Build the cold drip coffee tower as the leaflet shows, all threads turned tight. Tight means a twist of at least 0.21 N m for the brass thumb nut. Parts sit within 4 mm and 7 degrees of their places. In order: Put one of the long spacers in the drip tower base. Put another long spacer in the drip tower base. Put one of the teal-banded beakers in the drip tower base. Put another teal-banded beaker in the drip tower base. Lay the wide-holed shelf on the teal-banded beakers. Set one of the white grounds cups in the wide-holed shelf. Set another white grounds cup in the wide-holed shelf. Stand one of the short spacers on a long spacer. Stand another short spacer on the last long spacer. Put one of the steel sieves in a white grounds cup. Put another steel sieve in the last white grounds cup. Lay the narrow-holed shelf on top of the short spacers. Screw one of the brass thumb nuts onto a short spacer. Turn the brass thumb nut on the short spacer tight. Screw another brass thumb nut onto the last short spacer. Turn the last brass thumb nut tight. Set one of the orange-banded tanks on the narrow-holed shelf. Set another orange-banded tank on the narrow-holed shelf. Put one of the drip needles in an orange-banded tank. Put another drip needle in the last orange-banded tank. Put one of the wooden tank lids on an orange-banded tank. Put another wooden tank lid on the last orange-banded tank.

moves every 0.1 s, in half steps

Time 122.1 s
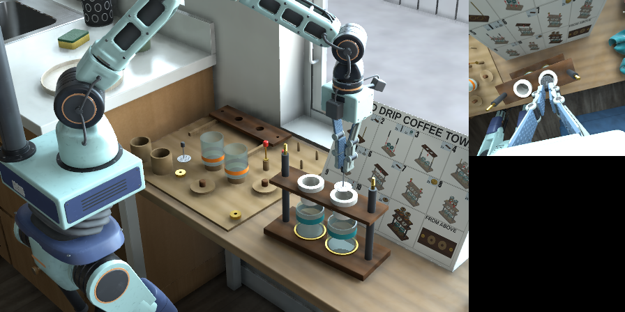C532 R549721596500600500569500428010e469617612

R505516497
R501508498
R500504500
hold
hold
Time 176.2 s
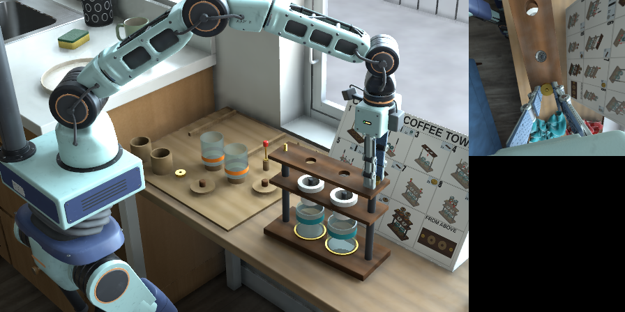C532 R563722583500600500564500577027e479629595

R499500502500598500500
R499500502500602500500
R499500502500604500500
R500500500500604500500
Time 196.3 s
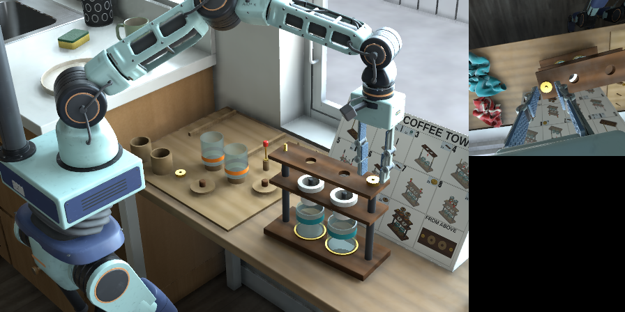C532 R562717584500600500422500563041e483637621

R455458546500474500500
R442474561500466500500
R438492563499464502500
R438502563499462502500
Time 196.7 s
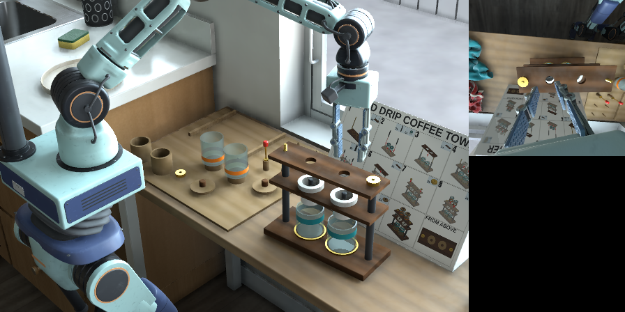C532 R550713597501600500409501541041e472624630

R436502564500462503500
R436502564500464503500e444460532
R437504565499462502500e440462529
R436504564499462502500e440462521
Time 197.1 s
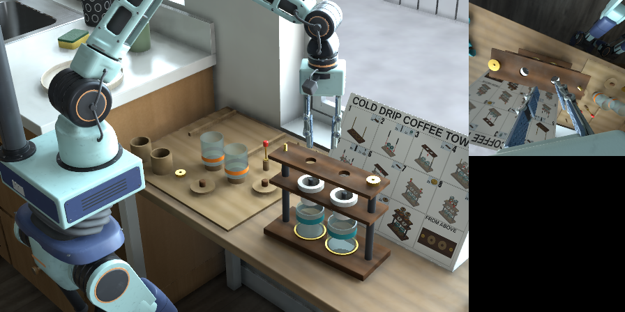C532 R536714611501600499401501513041e459614637

R435502561502464501503e439464512
R435502558502464501500e441466506
R434504560500464503500e442466502
R434508560499464502500
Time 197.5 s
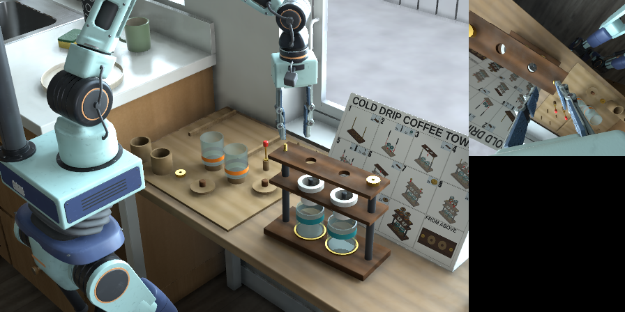C532 R521714624501600500401501485044e445606639

R434512560499462502500
R432520558500462503500
R431526557500464503500
R432534555502464501500
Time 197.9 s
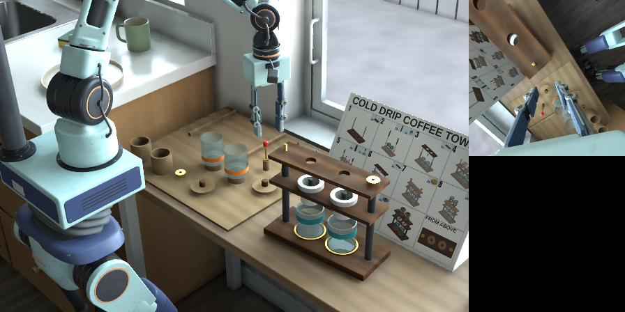C532 R506719637500600500409500458044e434601638

R431538557502462501500
R430540554500464500500
R429542556500464500500
R429542556502462501500
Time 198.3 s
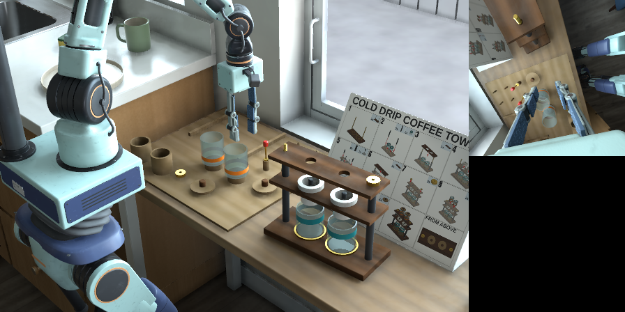C532 R491729650501600500425500434044e428599638

R430540554500462503500
R427542555500464503500
R428542555500464500500
R429540553500464500500
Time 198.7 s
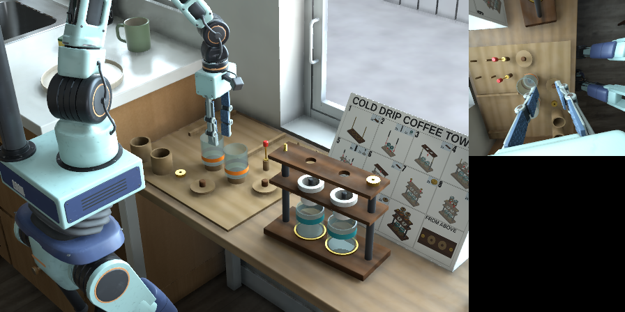C532 R475738662500600499447500415044e424599641

R427542552502462501503
R428542550502464501500
R427544549502464501500
R430554549502464501500
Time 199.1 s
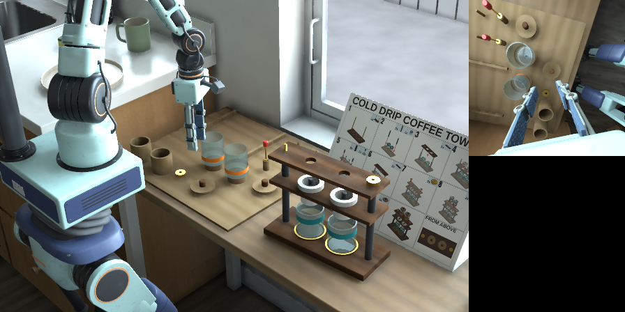C532 R459748673500600499472499404047e422602647

R436564544502468501500
R444572537502472501500
R455574530502478501500
R472558519503488500500
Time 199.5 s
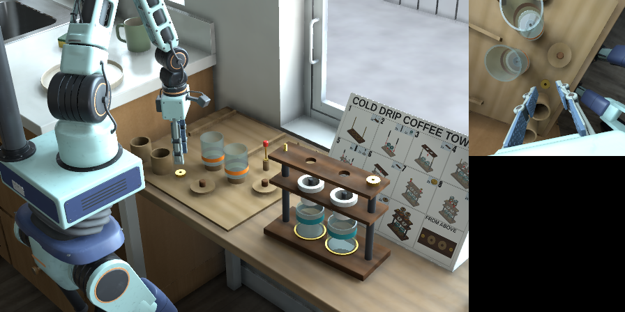C532 R448764680500600499491499400047e424610660

R485540509503494500500
R496524502
R500514503502498501500
R500508500
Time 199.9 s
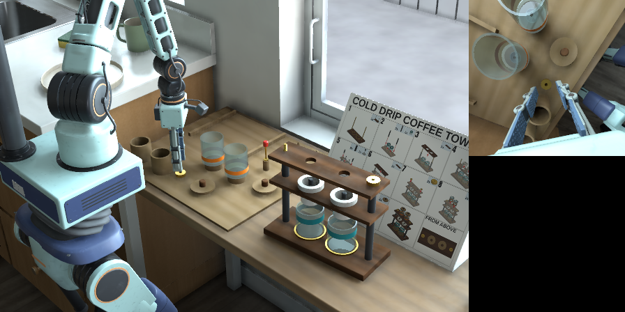C532 R447769681500600500493500400047e428614663

R500504500
hold
hold
hold
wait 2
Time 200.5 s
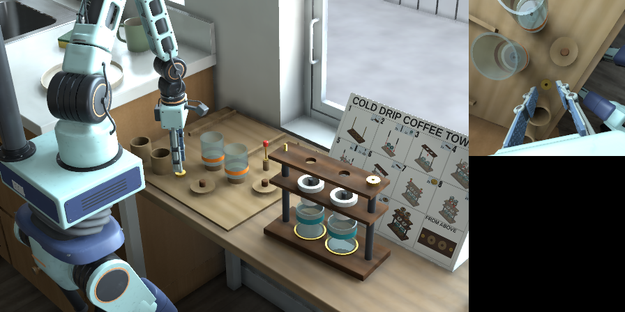C532 R447769681500600500493500400047e428615663

R500518500
R502534501
R502536501
R500528500
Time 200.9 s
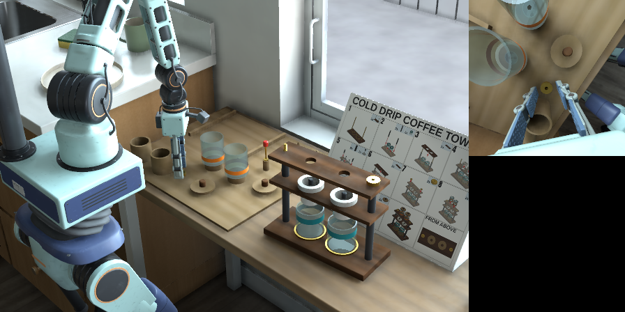C532 R447775681500600500493500400047e432619667

R499518502
R502510501
R502504501
hold
hold
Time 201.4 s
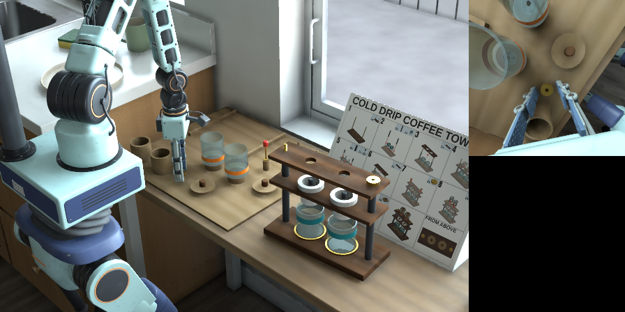C532 R447777682500600500493500400047e434621668

R498500499500500500470
hold
R500500500
hold
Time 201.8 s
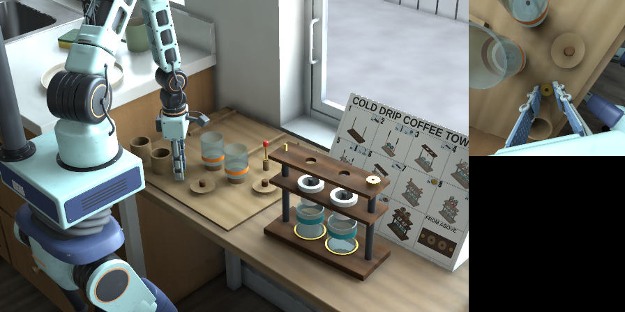C532 R447777681500600500493500400029e434621668

hold
hold
hold
hold
R501478498
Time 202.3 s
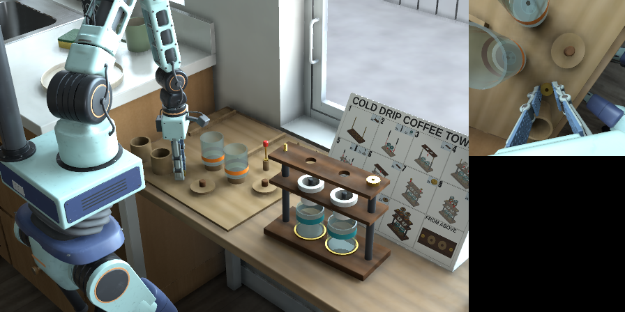C532 R447777681500600500493500400029e434621668

R504452498500498500500
R516424493498492499500
R527408486498484499500
R536404478499478502500
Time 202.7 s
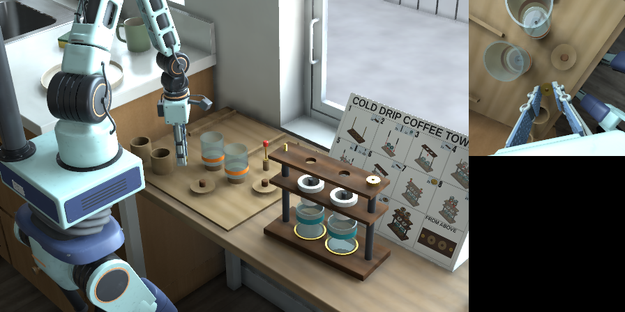C532 R450762680500600500499500400029e426610659

R548408472499472502500
R556426466498466499500
R561444462498462499500
R563456461500462500500
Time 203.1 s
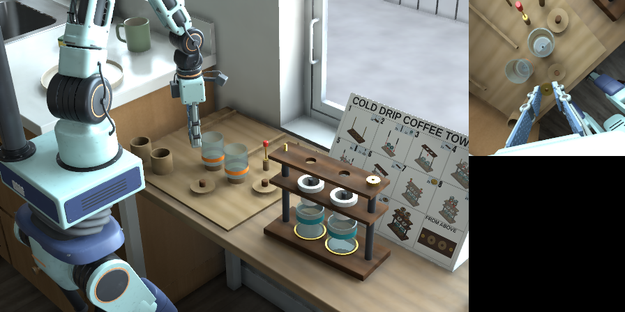C532 R462746672500600500524500403029e426601643

R563462461500462500500
R560464458498462499500
R558464457498462499500
R558464457498462499500
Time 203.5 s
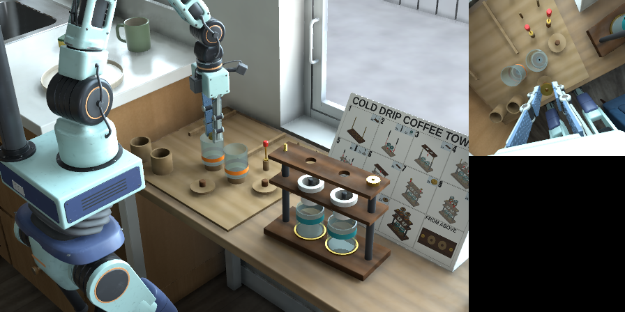C532 R475737663500600501551501414029e429598634

R557464456498462499500
R557464456500462500500
R556464453500462500500
R556464453498462499500
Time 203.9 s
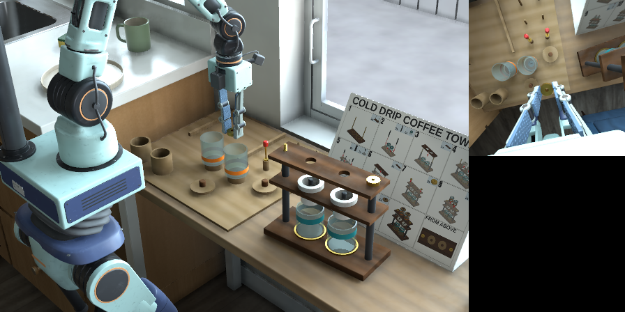C532 R487729653500600501573501432029e432596627

R555464452498464499500
R552464452498464499500
R553464450500462500500
R553464450500462500500
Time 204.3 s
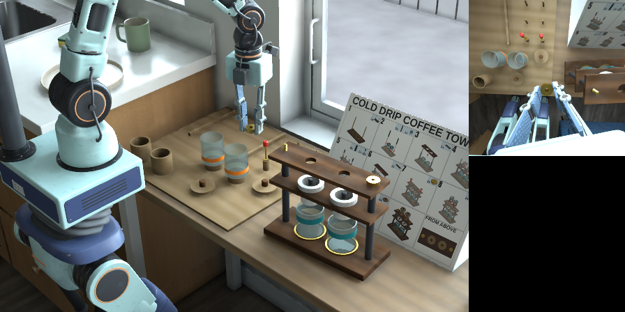C532 R499721642500600500590500456029e434596622

R552466449500462500500
R550468448498462499500
R548472447498462499500
R544480448498464499500e518506494
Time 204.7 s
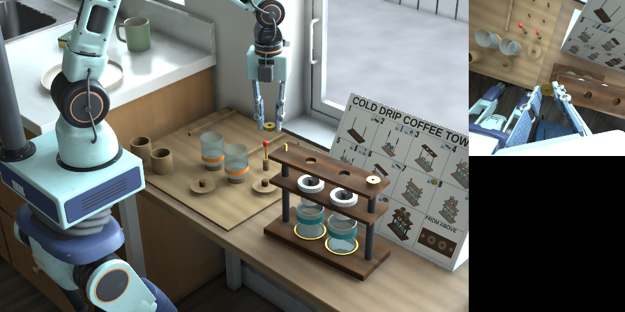C532 R510714631500600500599500483029e437597618

R540488450500466500500
R530504463501476498500
R519516477500486497500
R509518489498492499500
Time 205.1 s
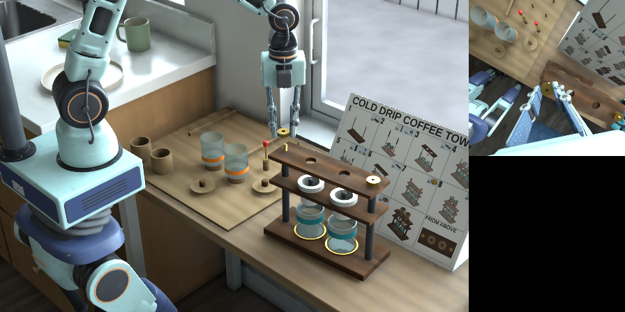C532 R517714622500600500600500502029e442598617

R504514495
R501508498
R499506502
hold
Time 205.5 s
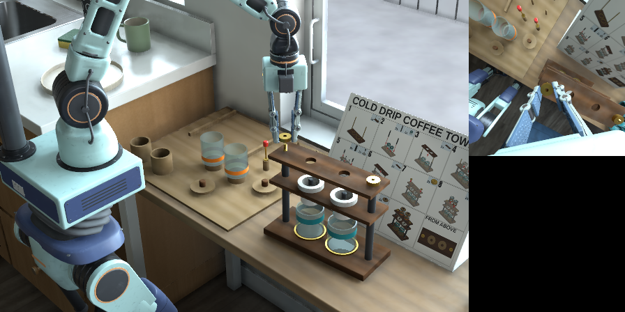C532 R517717622500600500600500503029e443599617

hold
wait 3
R501502498
R501506498
R503510500
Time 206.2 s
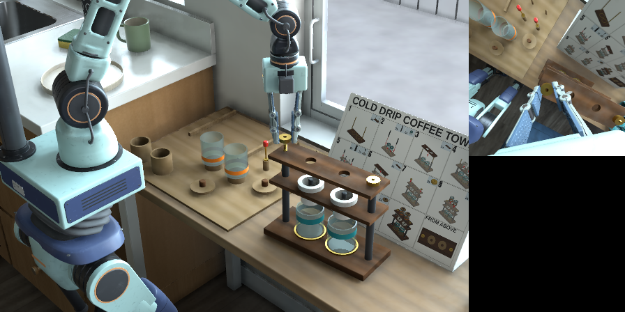C532 R517717622500600500600500503029e444599618

R500510500
R500510500
R500510500
R500512500
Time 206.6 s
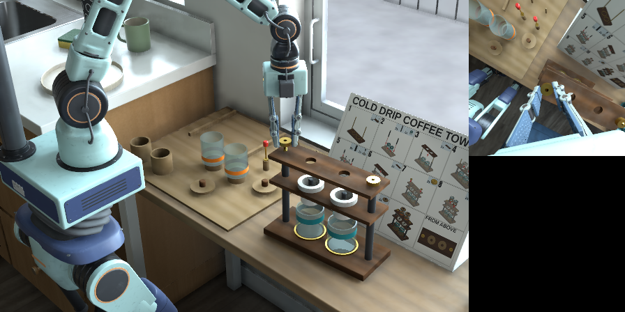C532 R517720622500600500600500503029e445600618

R500512500
R500510500
R500510500
hold
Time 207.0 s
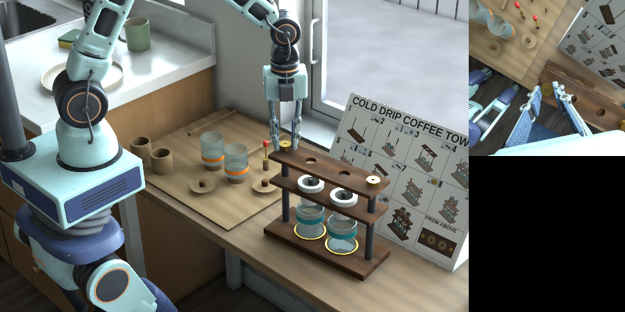C532 R517722622500600500600500503029e446601618

R500500500
hold
hold
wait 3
R500500500500542500500
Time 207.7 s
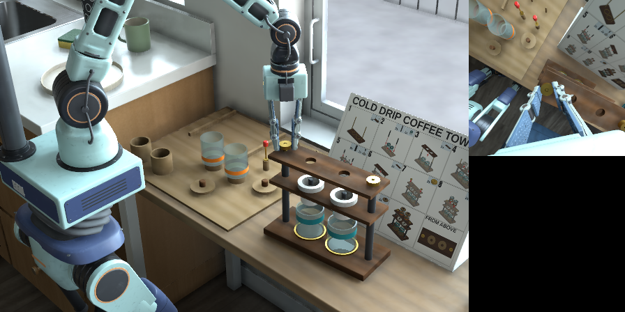C532 R517722622500600500600500503029e446601618

R500500500500586500500
R500500500500600500500
R500500500500602500500
R500500500499602502500
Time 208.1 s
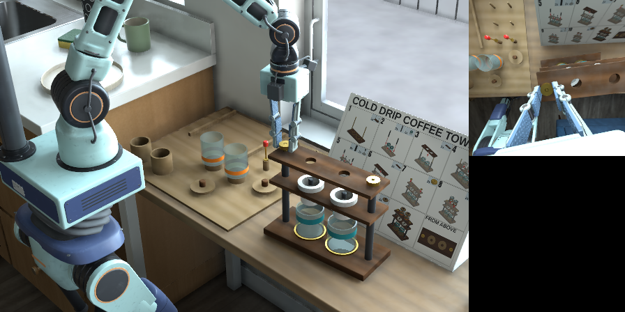C532 R517722622500600500578500438029e445601622

R500500500499600502500
R501500498500600500500
R501500498500602500500
R501500498500602500500
